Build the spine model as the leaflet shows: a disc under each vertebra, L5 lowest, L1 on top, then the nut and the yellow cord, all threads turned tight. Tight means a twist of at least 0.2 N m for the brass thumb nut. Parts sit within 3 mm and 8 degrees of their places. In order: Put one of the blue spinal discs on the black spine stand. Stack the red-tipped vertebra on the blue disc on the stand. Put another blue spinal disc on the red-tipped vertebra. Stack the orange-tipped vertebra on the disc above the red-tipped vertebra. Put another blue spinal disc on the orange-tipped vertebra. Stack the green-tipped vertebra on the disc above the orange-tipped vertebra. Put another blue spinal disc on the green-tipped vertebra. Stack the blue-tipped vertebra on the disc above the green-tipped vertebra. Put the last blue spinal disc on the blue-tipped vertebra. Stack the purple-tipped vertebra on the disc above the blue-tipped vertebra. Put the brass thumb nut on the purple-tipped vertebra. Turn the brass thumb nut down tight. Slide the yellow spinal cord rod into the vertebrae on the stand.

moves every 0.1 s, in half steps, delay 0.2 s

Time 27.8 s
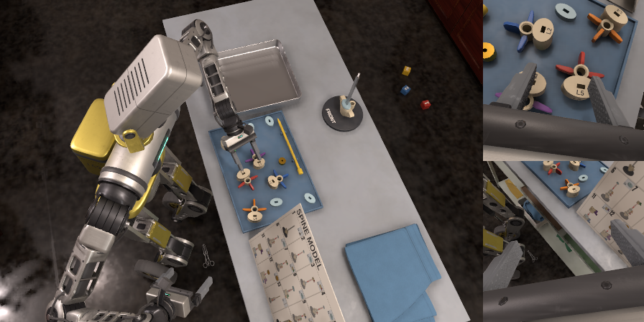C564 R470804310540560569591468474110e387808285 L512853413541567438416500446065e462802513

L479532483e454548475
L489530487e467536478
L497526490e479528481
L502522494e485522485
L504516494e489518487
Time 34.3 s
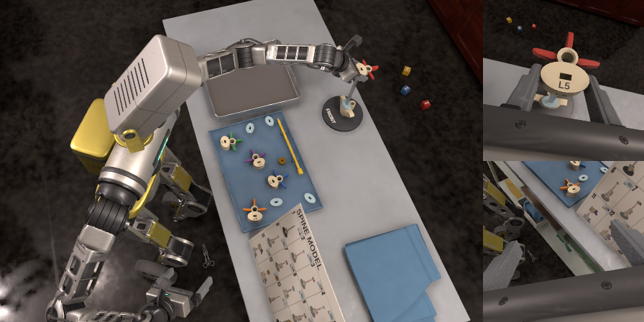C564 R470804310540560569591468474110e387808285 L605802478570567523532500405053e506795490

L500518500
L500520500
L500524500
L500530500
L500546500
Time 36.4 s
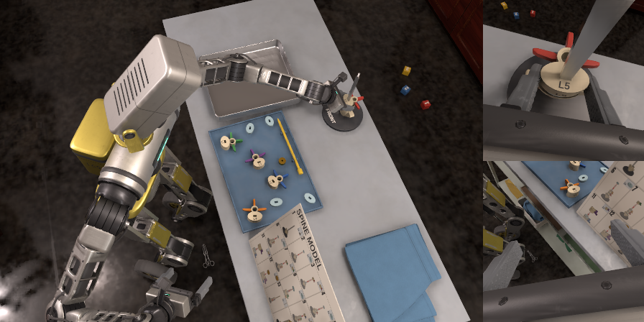C564 R470804310540560569591468474110e387808285 L605847478571567523532500405053e498810488

L500500500
hold
L494494498
L484490495
L467482488
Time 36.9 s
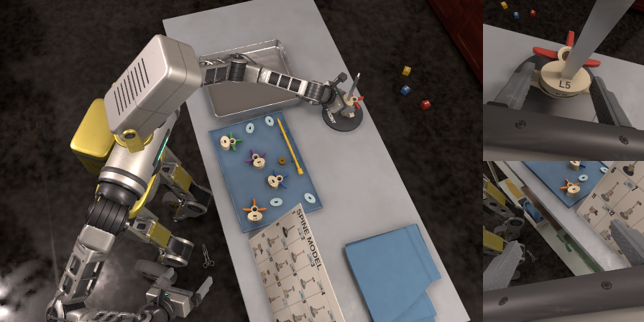C564 R470804310540560569591468474110e387808285 L605847478571567523532500405069e498810488

L449472481500502502500
L440468470500510502484
L437474454500520500500
L438484438500532500500
L443492425500542500500
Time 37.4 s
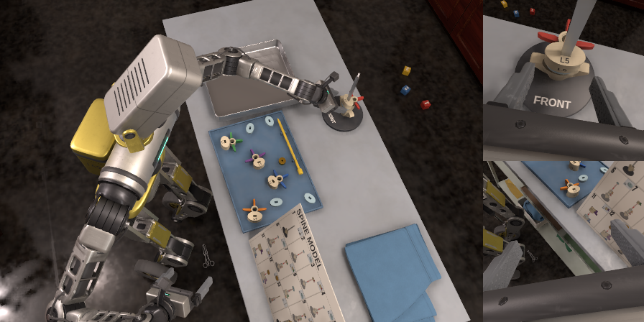C564 R470804310540560569591468474110e387808285 L592840471572567518524500403053e490807497

L445498419500548500500
L445502415500550502500
L445500415500550502500
L445500415500550500500
L443502417498550500500
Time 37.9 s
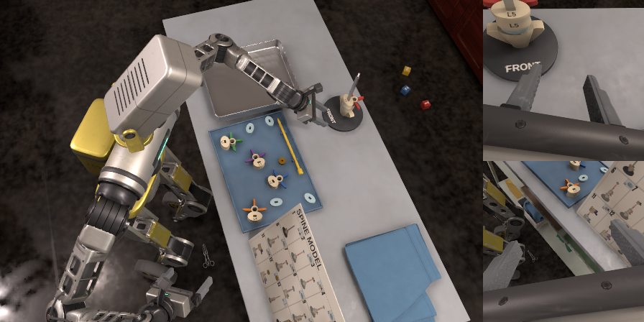C564 R470804310540560569591468474110e387808285 L576839449573567487482501402053e483801506

L443500417498550500500
L443498419500550500500
L441500418500550502500
L441500420500550502500
L441500420500550500500
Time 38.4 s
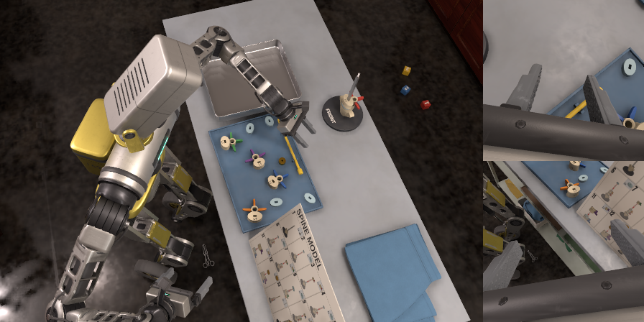C564 R470804310540560569591468474110e387808285 L562839429561567458443501418053e483798507

L439500422498550500500
L439500422498550500500
L439502422500550500500
L439508420500550500500
L447522425500544500500
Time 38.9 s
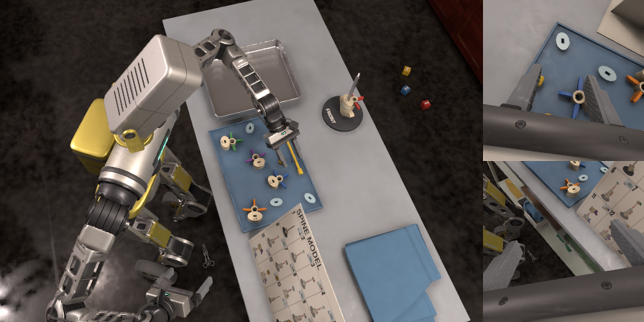C564 R470804310540560569591468474110e387808285 L546839408536567435412500452053e487801503

L460540436500534500500
L477546453500520500500
L490540475500508500500
L497526490
L500512498
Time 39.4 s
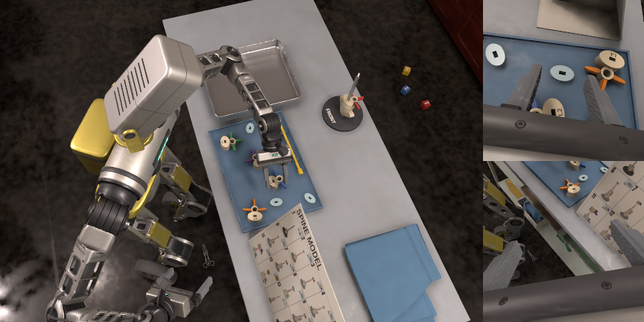C564 R470804310540560569591468474110e387808285 L535848391514567427402500481053e492810493

hold
hold
hold
L502510494
L503524486
L502538476
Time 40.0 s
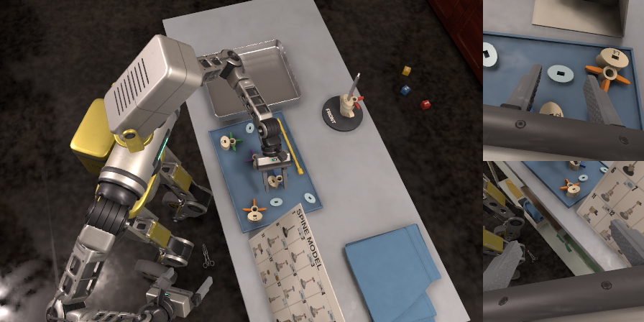C564 R470804310540560569591468474110e387808285 L535851390514567427402500481053e492812492

L504546474
L505542478
L503532486
L501526490
L500522492
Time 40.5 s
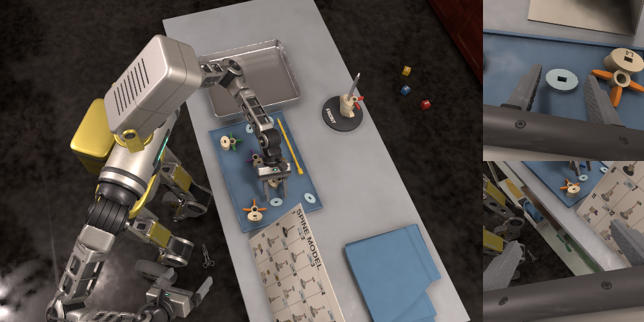C564 R470804310540560569591468474110e387808285 L536861384514567427402500482053e492818486

L500512496
hold
hold
L502500500500500502460
L502500500500500500460
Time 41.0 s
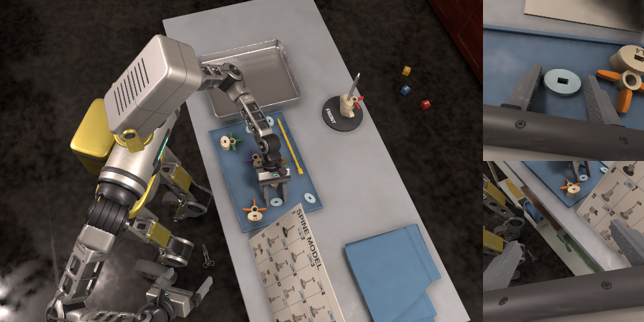C564 R470804310540560569591468474110e387808285 L536864383514567427402500481053e492819484

L500500500500500500460
hold
hold
L502502502500500500490
L500500500500500500490
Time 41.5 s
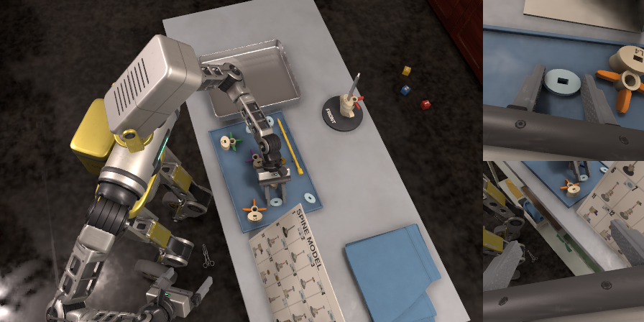C564 R470804310540560569591468474110e387808285 L536864383513567427402500482044e492819484

L500500500500500500490
hold
hold
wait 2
L500488500
L500472500
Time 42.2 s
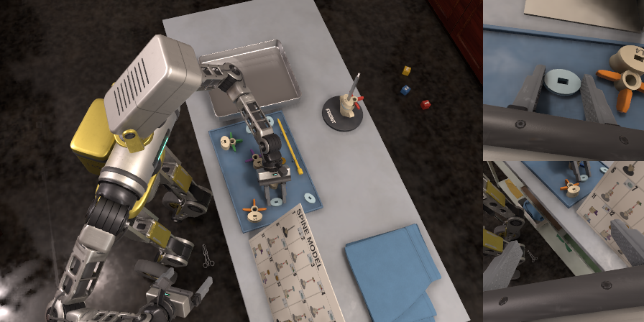C564 R470804310540560569591468474110e387808285 L536864383513567427402500482044e492819484

L502452502500498500500
L506434504500496500500
L517428515500490500500
L530430528500480500500
L543440543500470500500
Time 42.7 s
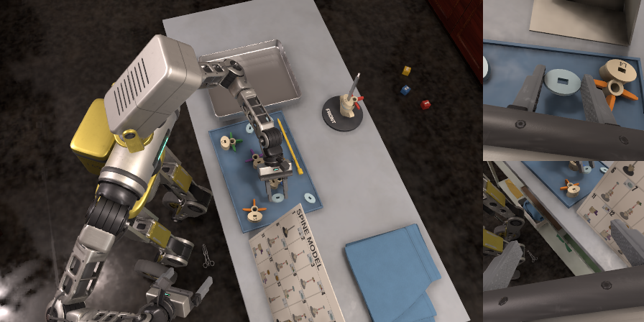C564 R470804310540560569591468474110e387808285 L539849385518567428403500476044e494815487

L555450553500462500500
L560456558500458500500
L560456560500458500500
L560456562500458500500
L560456562500458500500
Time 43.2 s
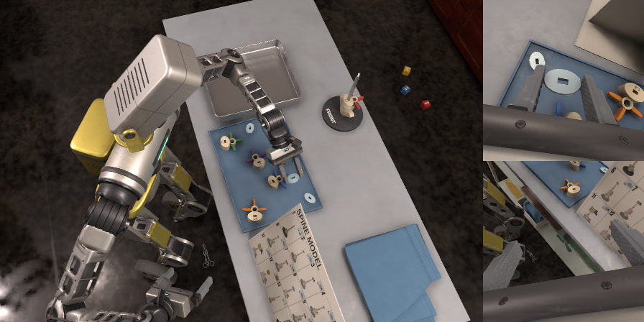C564 R470804310540560569591468474110e387808285 L554835400542567439418499443044e493809494

L558456561502458500500
L558456563502458500500
L558456563500456500500
L558456565500456500500
L556458563502458500500
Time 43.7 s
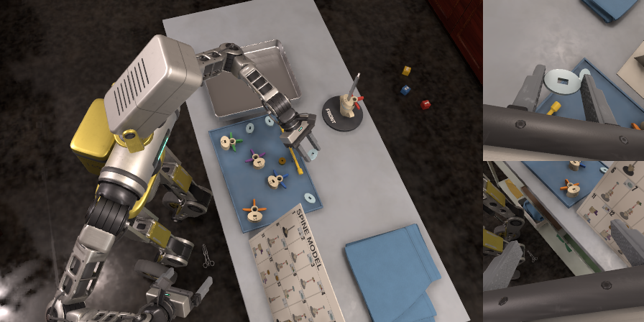C564 R470804310540560569591468474110e387808285 L568824416561567458444499417044e494805496

L556456563502458500500
L556456565500458500500
L554456565500458500500
L552456563502458500500
L552456563502458498500
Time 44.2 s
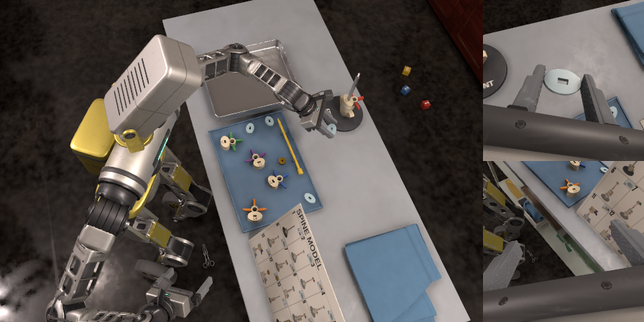C564 R470804310540560569591468474110e387808285 L585811435573568488484499401044e500802492

L552456565500458498500
L552456565500458500500
L548460557502462500500
L539466550502466500500e529466480
L526476536500476500500e520466493
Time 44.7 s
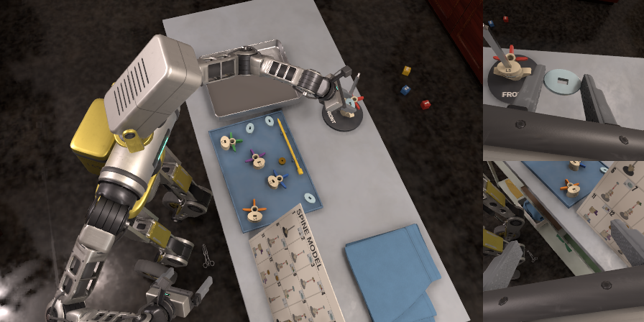C564 R470804310540560569591468474110e387808285 L597800450572568514519500402044e509797484

L515484523500486500500e512476497
L509492509
L502496504500498498500
L500500500
hold
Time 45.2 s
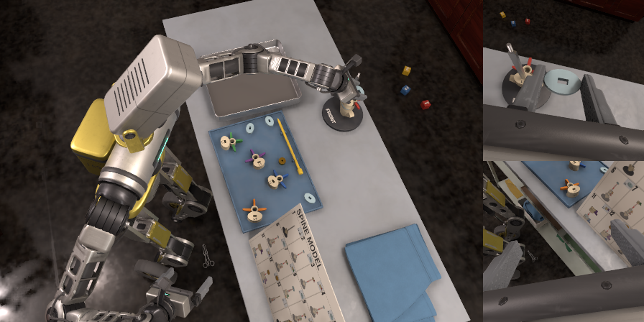C564 R470804310540560569591468474110e387808285 L601796456570568523531500405044e512792483

hold
L502500508
L503500522
L506502540
L509502554
L512500561
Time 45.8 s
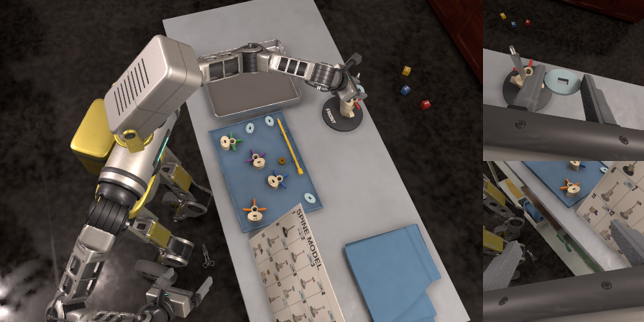C564 R470804310540560569591468474110e387808285 L602796459570567523531500405044e511791485

L512500563
L510500560
L509502550
L506508530
L503514514
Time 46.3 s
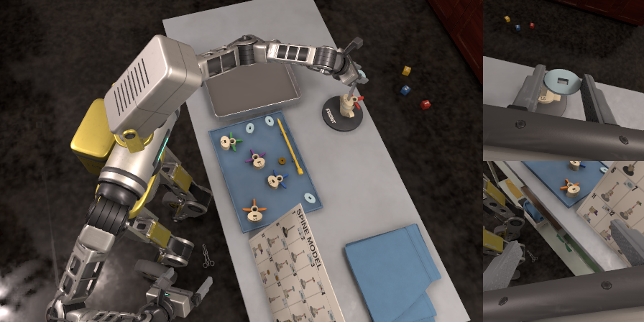C564 R470804310540560569591468474110e387808285 L605797476570567523531500405044e507790491

L500512504
L500510500
L500512500
L500516500
L500518500
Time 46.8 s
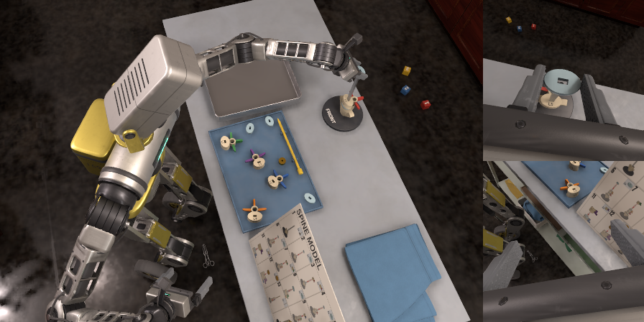C564 R470804310540560569591468474110e387808285 L605800478570567523531500405044e506790492

L500518498
L500518500
L500520500
L500526500
L500532500
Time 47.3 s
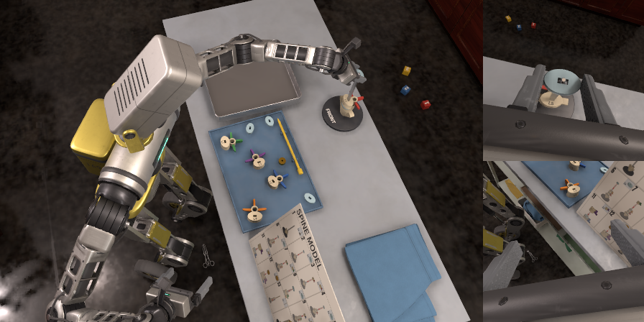C564 R470804310540560569591468474110e387808285 L605805478570567523531500405044e504792493

L500550500
L500564500
L500574500
L500574500
L500574500
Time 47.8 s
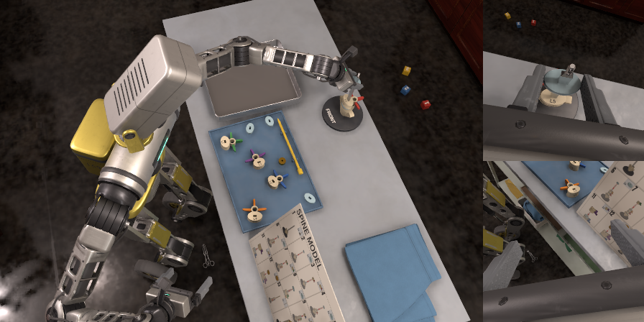C564 R470804310540560569591468474110e387808285 L605820478570567523531500405044e502797494

L500572500
L500564500
L498550500
L498536500
L500524500
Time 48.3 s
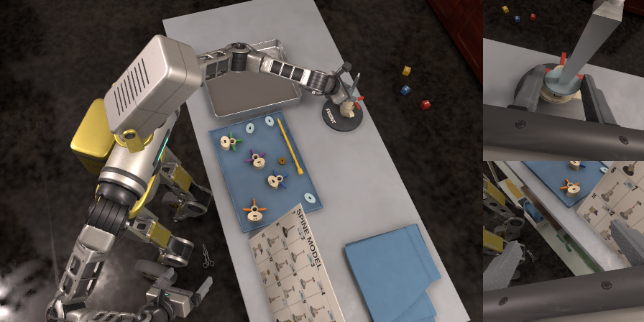C564 R470804310540560569591468474110e387808285 L605836478570567523531500405044e500803492

hold
L500502500
hold
hold
L500500500500500502516
hold
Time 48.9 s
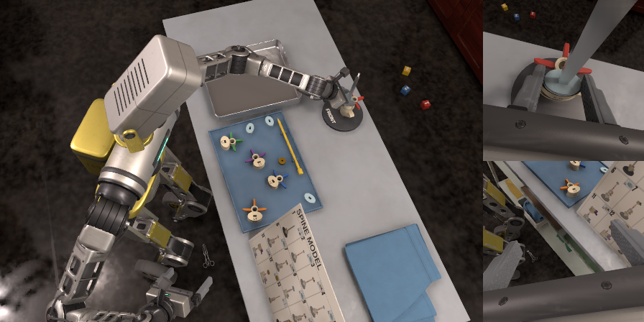C564 R470804310540560569591468474110e387808285 L605840478570567523531500405044e499804492

hold
L500500500
L494496498
L484490495
L469480490
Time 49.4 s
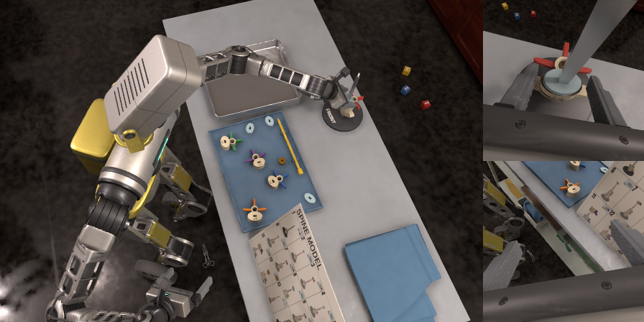C564 R470804310540560569591468474110e387808285 L604840478570568523531500405060e499803492

L451472483
L438470472500502500530
L433476458
L432484444500504504500
L432496430498506506500
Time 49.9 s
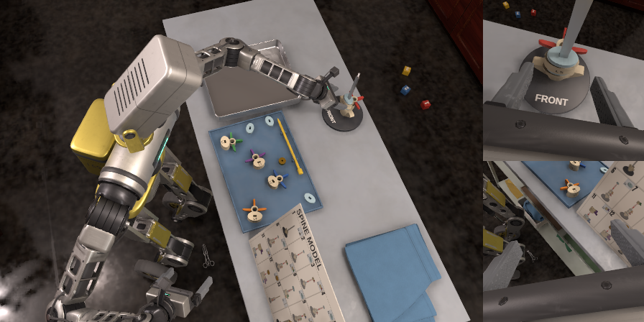C564 R470804310540560569591468474110e387808285 L589833470570568522530500405090e493801499

L431502420498506506500
L431504416498506506500
L431506416498508506500
L431506414498508506500
L431506416500508506500
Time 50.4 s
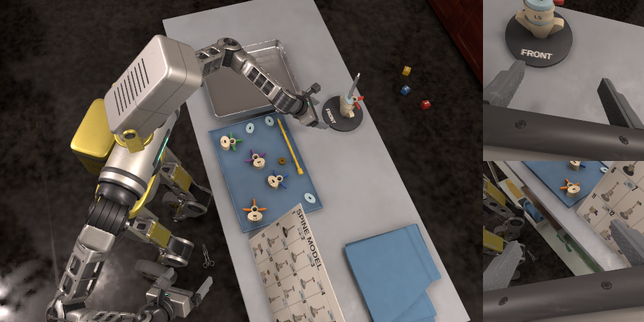C564 R470804310540560569591468474110e387808285 L572833451568571517525500403090e492804498

L433504416500506506500e522520465
L431504416498506506500e532504466
L433504418498506506500e538494466
L431504418498508506500e543492457
L431504416498508506500e547490449
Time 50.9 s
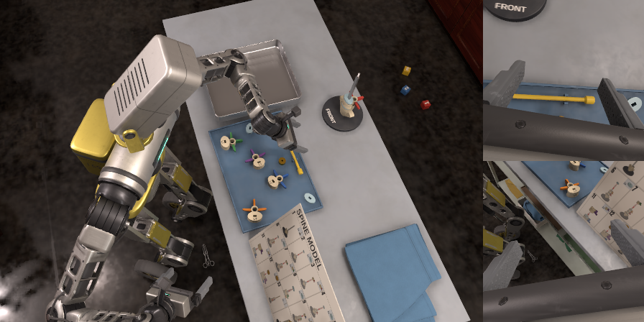C564 R470804310540560569591468474110e387808285 L553835428565575513518501402090e498808489

L431504418498508506500e548490439
L433504418498506506500e550488429
L433504418498506506500e549484419
L431504416500508506500e545482411
L431504418500508506500e540480403
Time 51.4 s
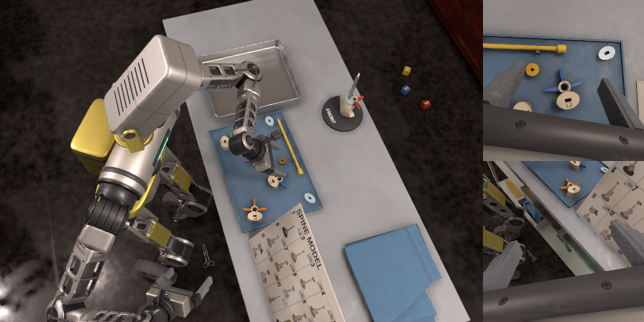C564 R470804310540560569591468474110e387808285 L535835405563578508512500401090e512805471

L431504418498508506500e536470400
L433508418499506508500e530464396
L435512420498506506500e519462395
L448528433498506506500e509468413
L469548452e504476444
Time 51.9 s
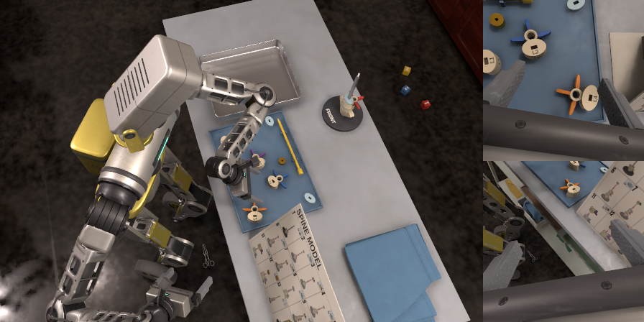C564 R470804310540560569591468474110e387808285 L515838381559581503504500400090e520797443

L490552473500502504500e502480466
L501540488500502502500e505480484
L504524498e506484496
Le502492498
L500502500
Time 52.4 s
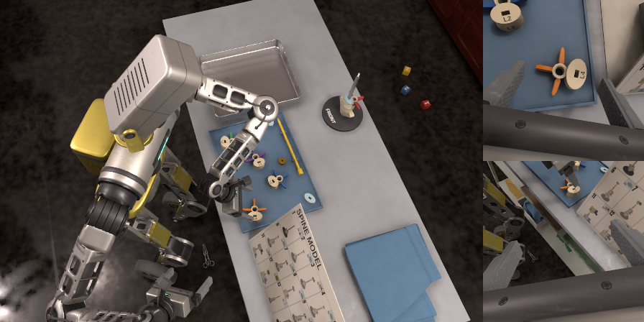C564 R470804310540560569591468474110e387808285 L513848376558582502503501400090e521791434

hold
hold
L504508500
L508520500e502494500
L512534501e504486496
L516542501
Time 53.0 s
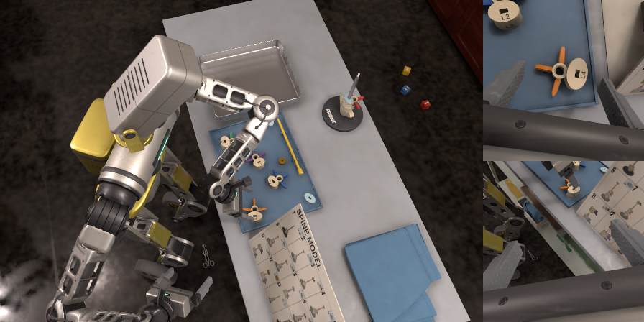C564 R470804310540560569591468474110e387808285 L513850376557582502503500400090e521791434

L516540499
L512536499
L508530501
L506526502
L506520500
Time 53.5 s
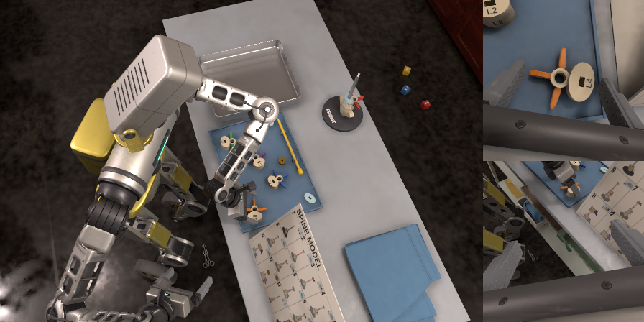C564 R470804310540560569591468474110e387808285 L517861376557582502503501400090e520793434

L504518500
L502510500
hold
hold
L500500500498500500460
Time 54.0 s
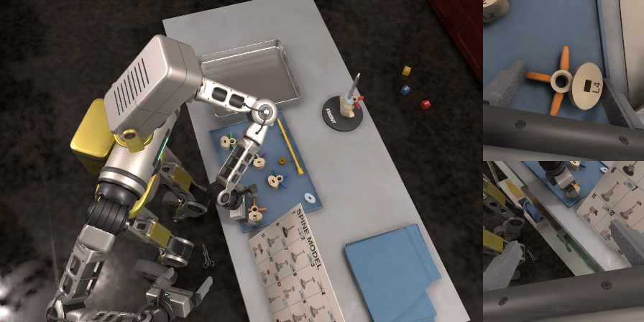C564 R470804310540560569591468474110e387808285 L518864376557582502503500400090e520794434

L500500500498500500460
L500500500500500500460
L500500500500500500490
L500500500500500500490
L500500500500500500490
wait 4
L500488500
L500474500500502500500
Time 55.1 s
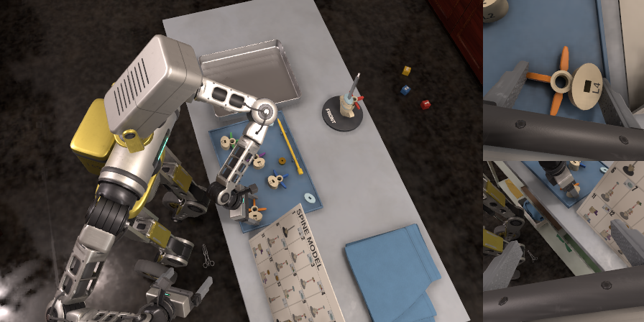C564 R470804310540560569591468474110e387808285 L518864376557582502503500400082e520794434

L502458500500504500500
L504450502500506500500
L512460501500520500500e515458523
L520478503500536500500
L526490504500546500500
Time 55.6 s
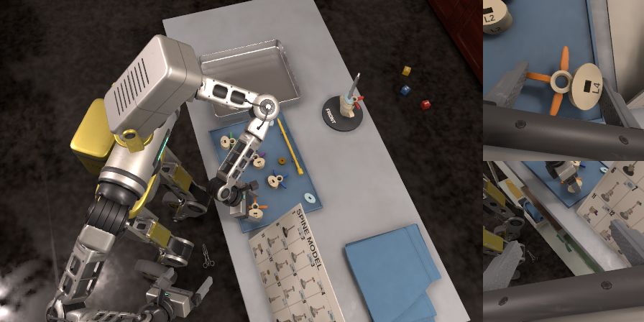C564 R470804310540560569591468474110e387808285 L519854376557582497495500400082e523787437

L530498504500550500500
L530502504500552500500
L528502504500554500500e502462564
L526500504500554500500e500458560
L526500506500554500500e496462556
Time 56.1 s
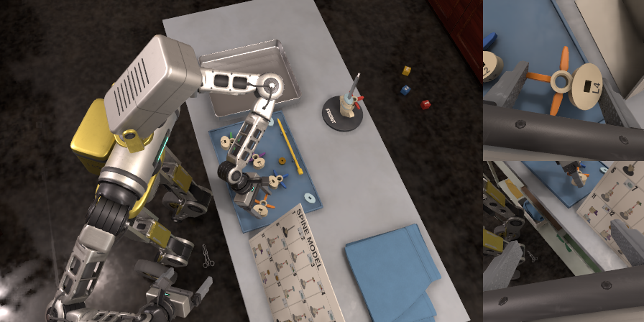C564 R470804310540560569591468474110e387808285 L526854377551582474455500411082e525778453

L526502506500554502500e491472555
L524500506500554502500e489480551
L524500506500552500500e491482543
L523504509500552500500e494482528
Re498496500 L520512507498546500500e497480510
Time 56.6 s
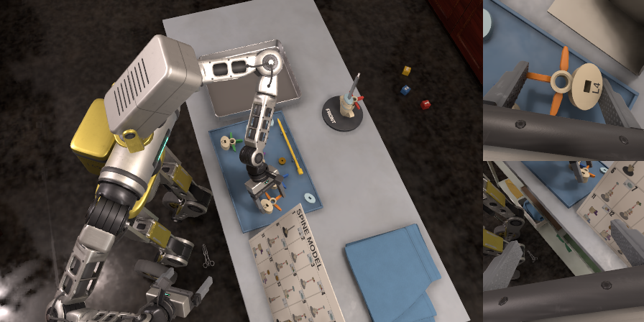C564 R470804310540560569591468474110e387808285 L533854379532582453417500444082e523770467

L518522505498536500500e501486492
L510534501500522500500e503510492
L504542502500510500500e500536498
L500536500e498542502
L500526500e496534506
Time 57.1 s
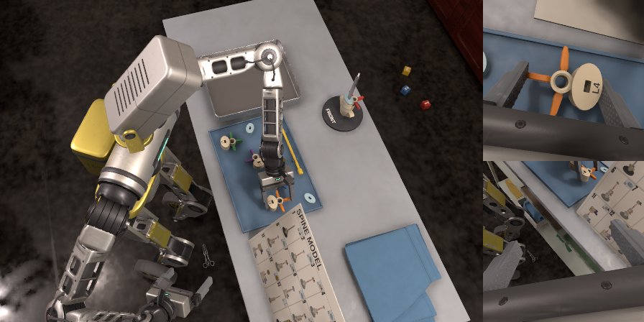C564 R470804310540560569591468474110e387808284 L538860380515582445404499474082e522771467

L500512500e498516502
hold
hold
hold
L500502500500500500516
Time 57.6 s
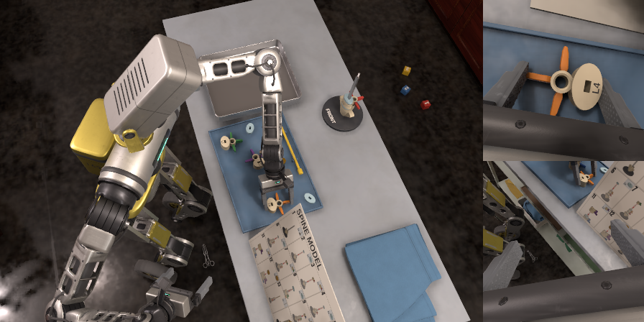C564 R470804310540560569591468474110e387808285 L538864380515582444403500474082e522775468

hold
hold
hold
L498494506
L495486514
L489472523500498500470
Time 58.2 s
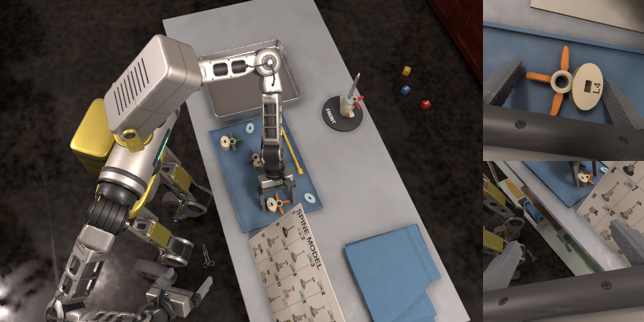C564 R470804310540560569591468474110e387808285 L538864380515582444403500474098e522775468

L478454527500492500500
L461440518498482498500
L444434497496472498500
L438432478496462498500
L438432468496456496500
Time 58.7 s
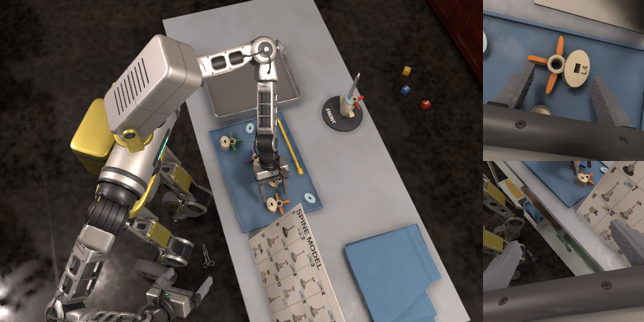C564 R470804310540560569591468474110e387808285 L529851385522581446407500462068e517775480

L448442469496450494500e522526440
L464456476494444494500e525528420
L479470481494442492500e522534410
L491484489496442492500e514538407
L502494494498442492500e508534409
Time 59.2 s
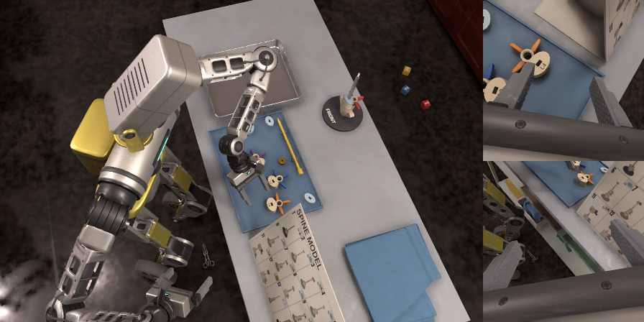C564 R470804310540560569591468474110e387808285 L518838379547577457431501428068e522784465

L510500499498442492500e508506409
L514504501500444492500e506482405
L516506503500444492500e502472410
L516512503498442492500e499472418
L518518505498442492500e493476424
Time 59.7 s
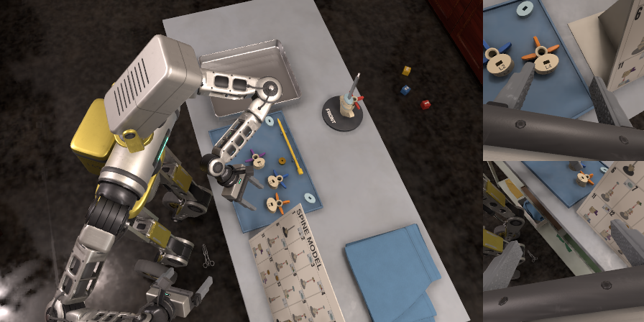C564 R470804310540560569591468474110e387808285 L519837377568572486478502402068e524784440

L520530505500450492500e490482435
L522546507500462494500e489488449
L520548505498476496500e492498470
L514540505498488498500e495508488
L508526503
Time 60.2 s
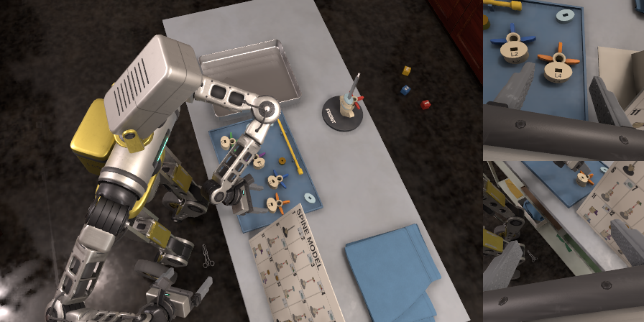C564 R470804310540560569591468474110e387808285 L525846379572567518524500403068e521780424

hold
hold
hold
L506512502
L514524503
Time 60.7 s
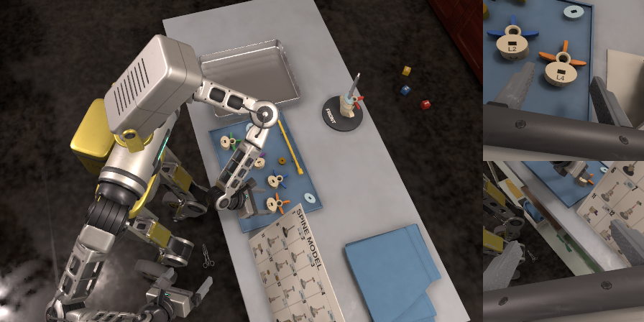C564 R470804310540560569591468474110e387808285 L526850379572567519526500403068e521782424

L520538505
L522546507
L520542505500502500500
L514534503
L510528501
